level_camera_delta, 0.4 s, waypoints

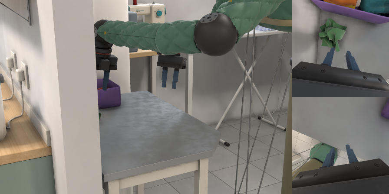R 88 468 1674, -13 96 -24, -88 0 48, 35. L -183 424 1507, -15 99 1, 89 13 43, 37. Base. Camera 560, 0 30 96, 100 2 0

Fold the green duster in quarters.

L507533481506495493500 B500500500
